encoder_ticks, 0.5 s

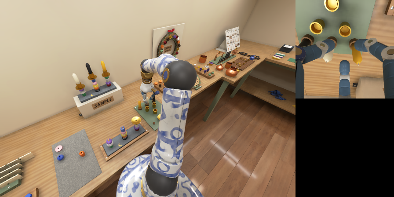R joints 57 29 35 94 -17 63 -83, 469 -240 128, 1 1 -100, 41 91 1, 36, tips 0 -26 146, 22 13 147, -23 13 147. Torso joints 434. Base. Camera 6 101 683, 58 -43 -69, -60 -80 0
2693,2372,2448,3122,1849,2762,1109,36,0,-26,146,22,13,147,-23,13,147,434,0,0,2048

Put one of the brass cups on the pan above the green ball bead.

2677,2410,2424,3178,1820,2671,1134,37,0,-27,146,23,13,147,-23,13,147,434,0,0,2048
